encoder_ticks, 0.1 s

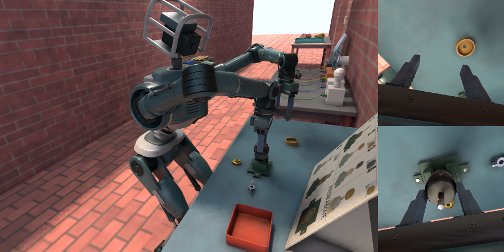R joints 119 19 -114 102 -65 73 -112, 415 -43 103, 0 0 -100, 10 -99 0, 51. L joints 123 56 -112 110 -71 89 -77, 420 252 152, 1 -1 -100, 79 -61 1, 70. Torso joints 262. Base. Camera 619 -831 544, -50 76 -41, 84 53 -5
3397,2268,756,3212,1304,2876,768,51,3447,2680,777,3297,1241,3063,1172,70,262,0,0,2048

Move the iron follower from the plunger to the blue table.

3395,2268,754,3213,1302,2873,769,11,3446,2679,777,3296,1241,3063,1171,70,262,0,0,2048
